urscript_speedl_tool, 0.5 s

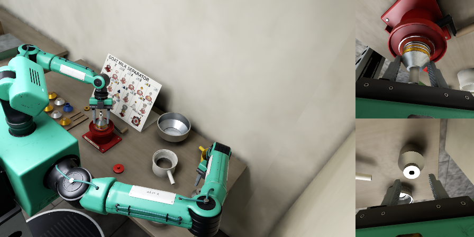R 275 1063 715, -16 96 -22, 80 0 -60, 58. L -242 1047 1054, 5 91 -42, 99 0 13, 56. Base. Camera 1171, 10 67 73, 99 -15 0

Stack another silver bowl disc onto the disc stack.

speedl(in_tool([0.000, 0.000, 0.000, 0.00, 0.00, 0.00]), a=5) # right
rq_move(120) # right
speedl(in_tool([0.002, 0.000, 0.002, 0.00, 0.00, 0.00]), a=5) # left
rq_move(98) # left
set_base([0.000, 0.000, 0.000])
